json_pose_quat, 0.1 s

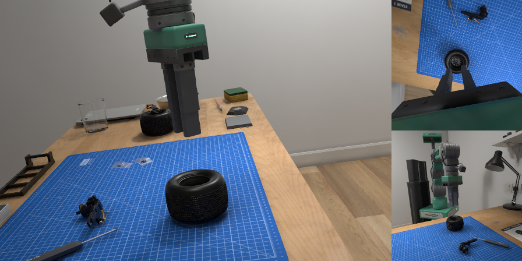R 351 -348 146, 1 -1 -100, -30 -96 0, 25. Camera 765 130 301, -65 -72 -25, -71 69 -14
{"arm": {"position": [0.351, -0.348, 0.146], "rotation": [0.002, 0.989, -0.150, 0.003], "gripper": 0.025}}

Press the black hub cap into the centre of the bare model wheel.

{"arm": {"position": [0.351, -0.348, 0.164], "rotation": [-0.001, 0.989, -0.150, -0.002], "gripper": 0.060}}
